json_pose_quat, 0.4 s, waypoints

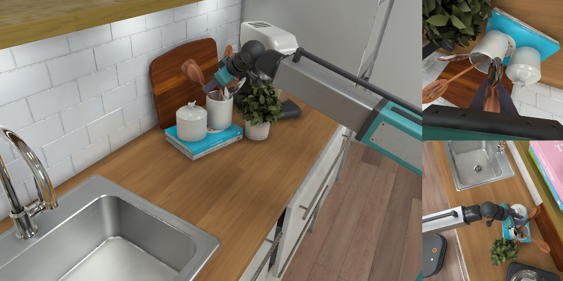R 946 286 219, 74 10 -66, -35 90 -25, 30. Camera 7 829 692, 72 -43 -55, -49 -87 3
{"arm": {"position": [0.946, 0.286, 0.219], "rotation": [0.409, -0.216, 0.886, -0.043], "gripper": 0.030}}

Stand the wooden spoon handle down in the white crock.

{"arm": {"position": [0.929, 0.283, 0.234], "rotation": [0.410, -0.214, 0.885, -0.041]}}
